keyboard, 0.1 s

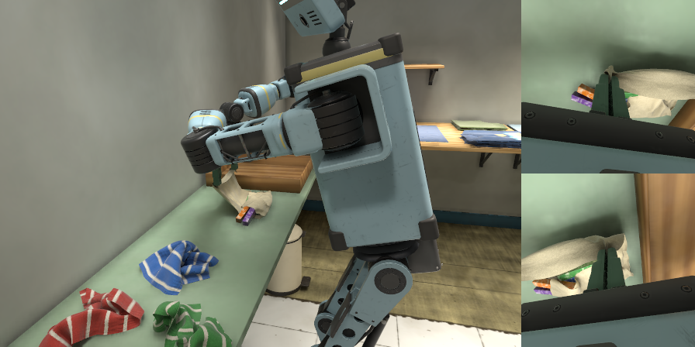R -113 429 1357, 0 100 -1, 28 1 96, 2. L -160 426 1184, 0 100 -1, 29 1 96, 2. Base. Camera 548, -1 32 95, 100 3 0

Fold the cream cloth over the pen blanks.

R> a12 f8 w4 z2 L> a11 f8 w3 z2
